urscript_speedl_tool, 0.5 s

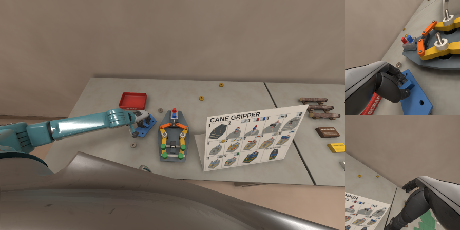R 450 129 205, 0 100 0, 26 0 97, 96, tips 15 -12 123, 21 106 124, 4 106 125. L -153 622 335, 0 100 0, -54 0 -84, 11, tips 15 -35 124, 24 -60 125, 6 -61 125. Base. Head 15 57. Camera 1427, 0 84 54, 100 0 0

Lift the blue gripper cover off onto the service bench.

speedl(in_tool([0.000, 0.000, 0.000, 0.00, 0.00, 0.00]), a=5) # right
rq_move(0) # right
set_thumb([0.000, 0.000, 0.000]) # right
set_index([0.000, 0.000, 0.000]) # right
set_middle([0.000, 0.000, 0.000]) # right
speedl(in_tool([0.001, 0.000, 0.033, 0.00, 0.00, 0.00]), a=5) # left
rq_move(255) # left
set_thumb([0.000, 0.000, 0.000]) # left
set_index([0.000, 0.000, 0.000]) # left
set_middle([0.000, 0.000, 0.000]) # left
set_base([0.000, 0.000, 0.000])
set_head([0.00, 0.00])
